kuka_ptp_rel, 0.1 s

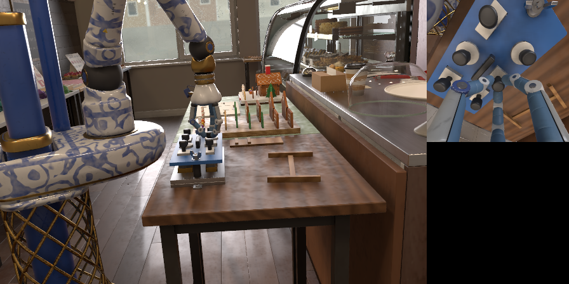R joints -99 -24 -115 140 -40 35 32, 326 -113 112, 1 0 -100, 96 -29 1, 18, tips 0 -16 147, 15 8 147, -16 9 146. Torso joints 549. Base. Camera -173 -1152 411, 42 86 -27, 89 -46 -7

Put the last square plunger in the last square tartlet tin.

GRIP(18.5)
SET_thumb({thumb_x 0.0, thumb_y -1.2, thumb_z 0.1})
SET_middle({middle_x -0.3, middle_y 1.2, middle_z -0.8})
